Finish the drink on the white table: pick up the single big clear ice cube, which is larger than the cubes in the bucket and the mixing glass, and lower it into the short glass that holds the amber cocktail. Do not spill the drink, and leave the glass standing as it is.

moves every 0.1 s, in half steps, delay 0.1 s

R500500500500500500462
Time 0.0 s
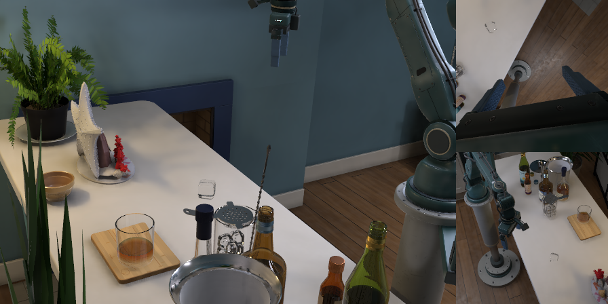C525 R539605630500600500526500597110

R492512494
R479532486500498500500
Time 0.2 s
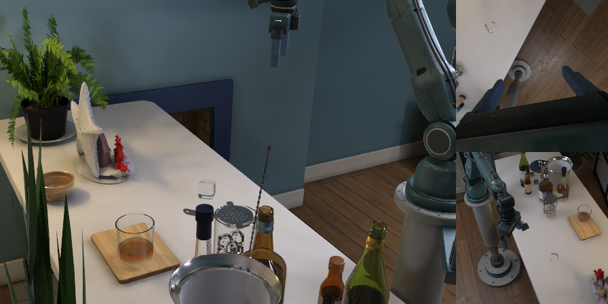C525 R539606630500600500526500597110

R464556473500496500500
R452574465500496500500
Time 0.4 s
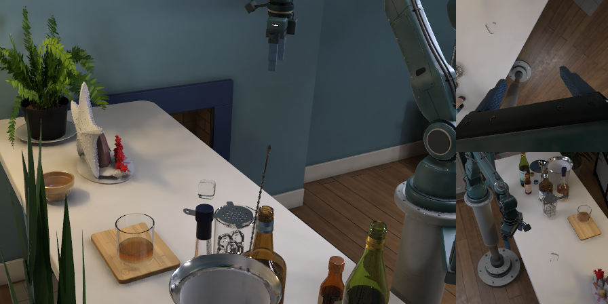C525 R535611627500600500525500597080

R445582461500496500500
R444586459500494500500
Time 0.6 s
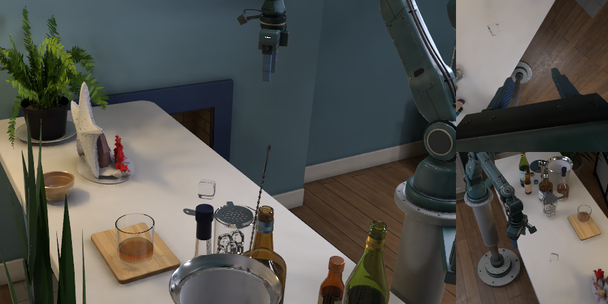C525 R530620623500600500523500597072

R444586459
R444586459500496500500
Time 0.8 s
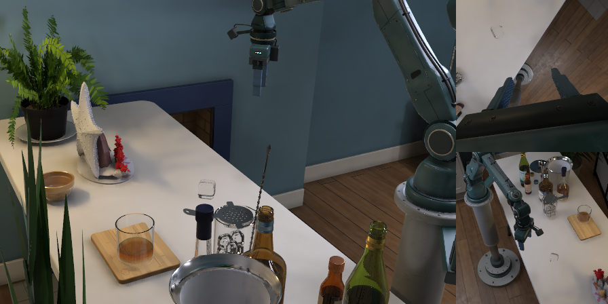C525 R524628619500600500521500598072

R442588458500496500500
R444586459499496501500
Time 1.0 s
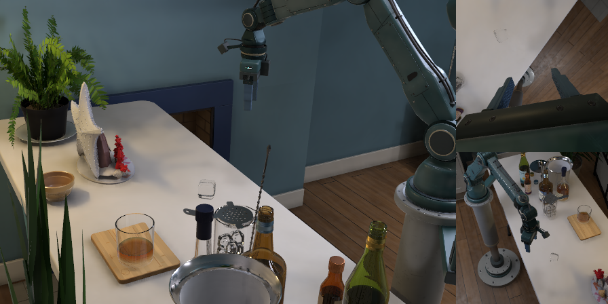C525 R518638615501600500520500598072

R444586459500496503500
R444584459501496501500
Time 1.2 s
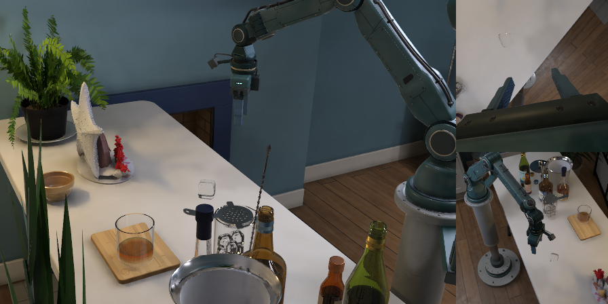C525 R513646611500600500519500598072

R442586458500494500500
R442586461
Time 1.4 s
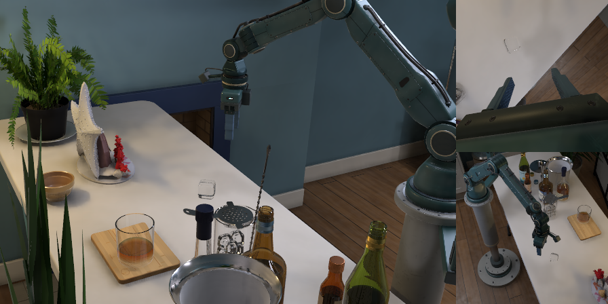C525 R507655606500600500517500599072

R447582462500496500500
R452574465501496501500
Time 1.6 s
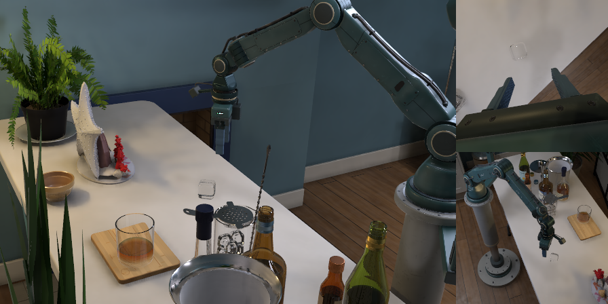C525 R501664602501600500516500599072

R462560473501496501500
R470546479499496501500
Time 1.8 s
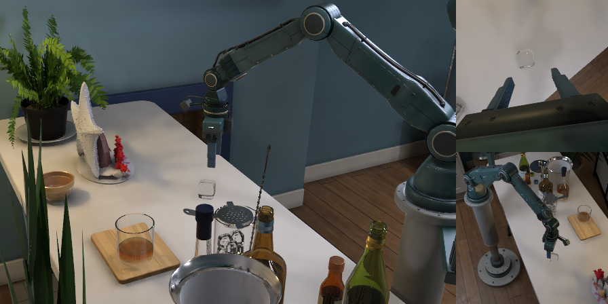C525 R497670599500600500514500599072

R479528486499496501500
hold
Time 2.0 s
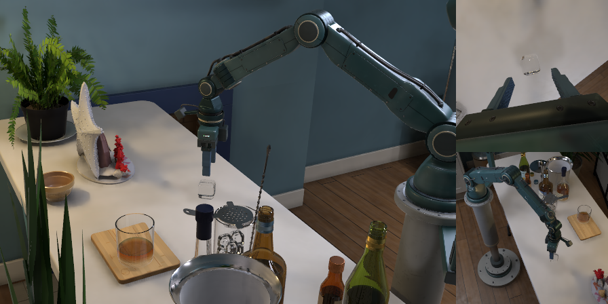C525 R494674598500600500513500599072

R499502499
hold
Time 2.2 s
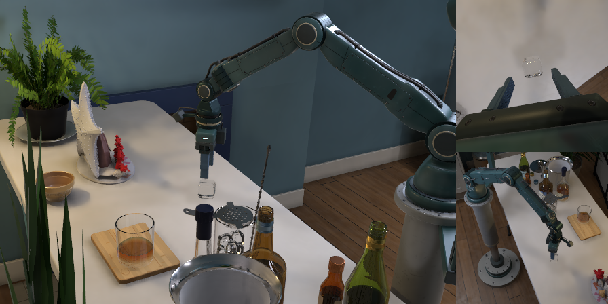C525 R494674598500600500513500599072

hold
R501520501
R501540501500502500500
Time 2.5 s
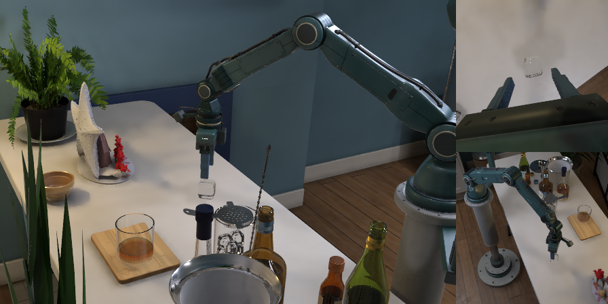C525 R494675598500600500513500599072

R501548501
R500538500
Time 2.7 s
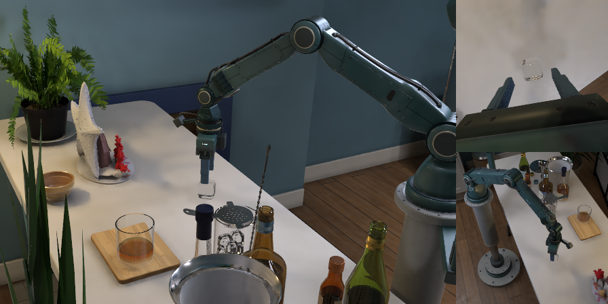C525 R494680598500600500513500599072

R500528500
R500520500
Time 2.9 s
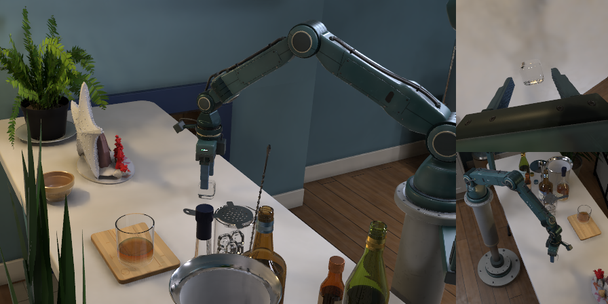C525 R495684598500600500513500599072

R500510500
hold
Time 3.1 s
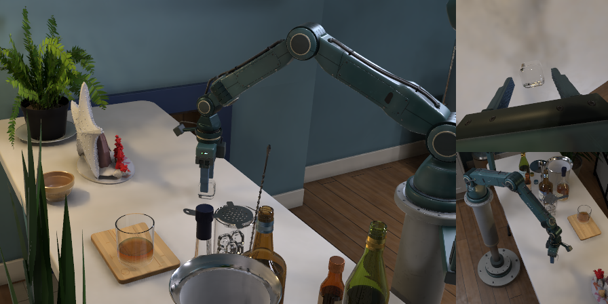C525 R494685598500600500513500599072

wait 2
R500500500500502500468
hold
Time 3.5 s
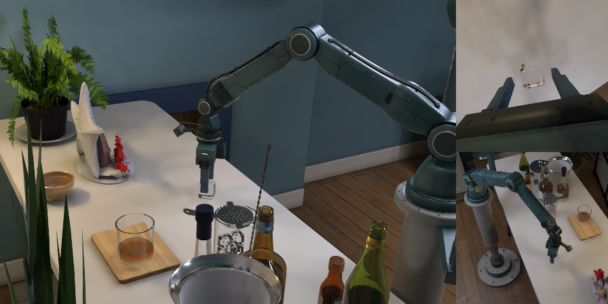C525 R494685598500600500514500599072

hold
hold
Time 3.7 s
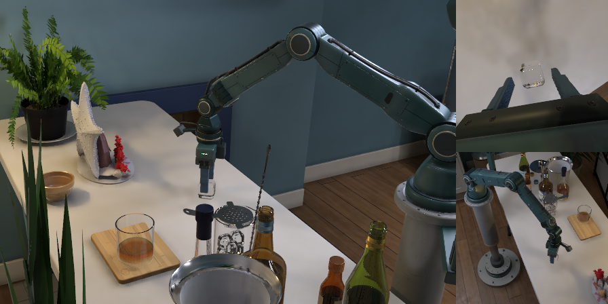C525 R494685598500600500514500599061

hold
hold
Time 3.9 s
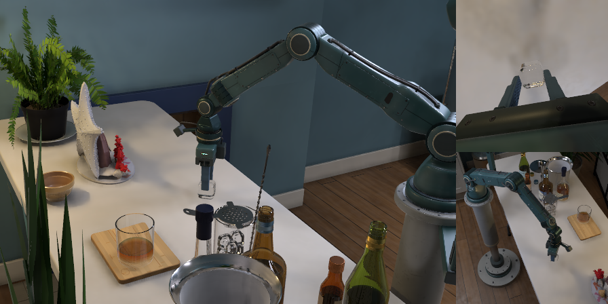C525 R494685598500600500514500599043

R500486500
R499462499500500500495
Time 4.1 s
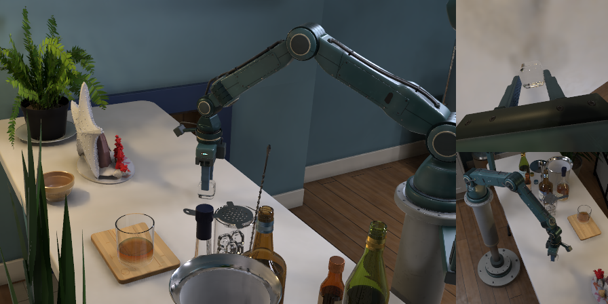C525 R495684598500600500514500599043

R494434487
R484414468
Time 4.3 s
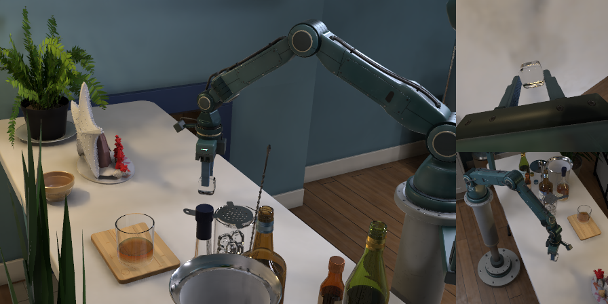C525 R494678597499600500514500599043

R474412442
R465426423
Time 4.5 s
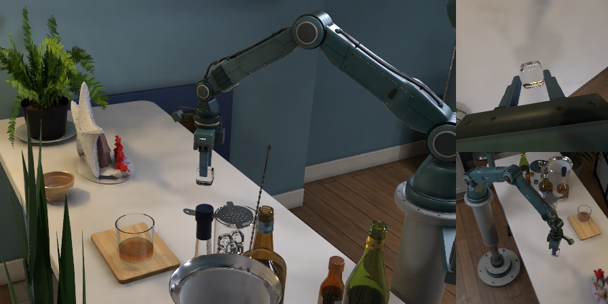C525 R492669592499600500514500599043

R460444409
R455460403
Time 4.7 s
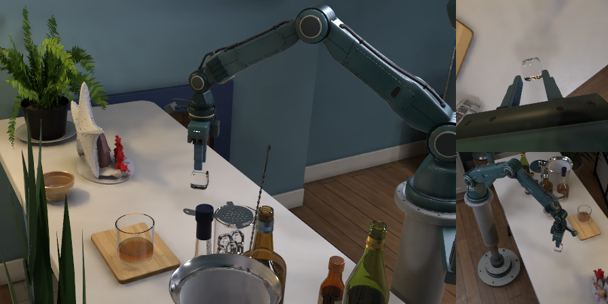C525 R488663583500600500514500599038

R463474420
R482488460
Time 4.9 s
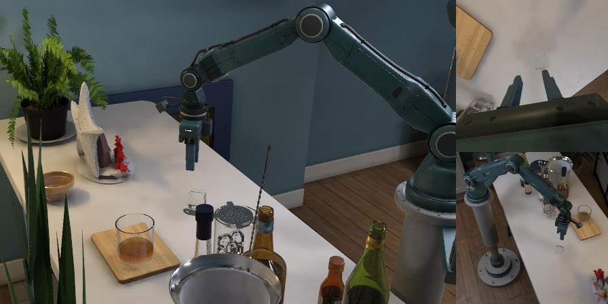C525 R484660574500600500514500599038

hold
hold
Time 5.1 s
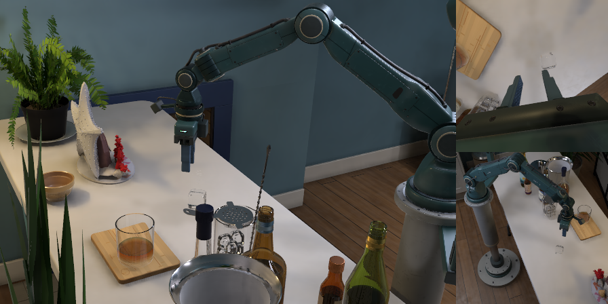C525 R483659572500600500514500599038

R508518515500500500534
R514538528
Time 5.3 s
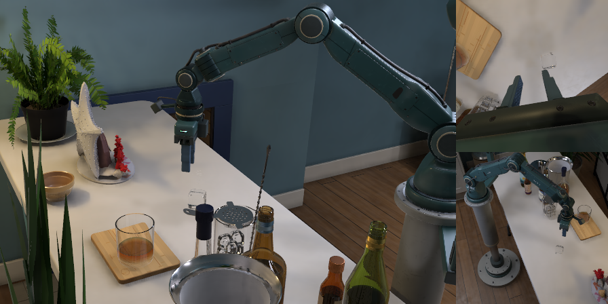C525 R483660573500600500514500599038

R521554541
R522558545
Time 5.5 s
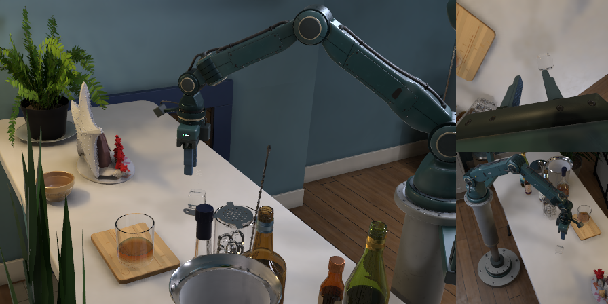C525 R485665577500600500514500599053

R521552541
R514540530
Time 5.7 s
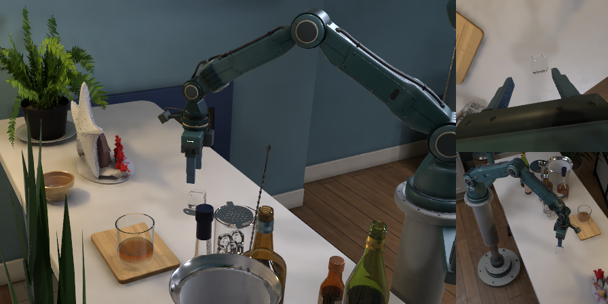C525 R488671581500600500514500599072

R508520517
hold
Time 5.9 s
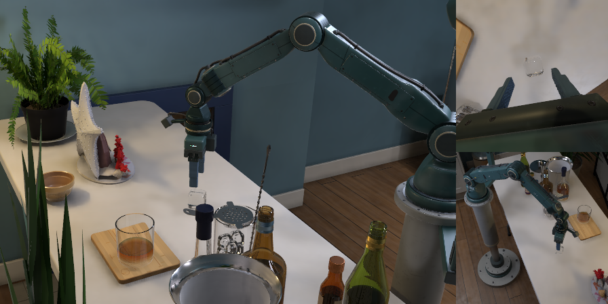C525 R488674583500600500514500599072

R500500500
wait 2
R500522500
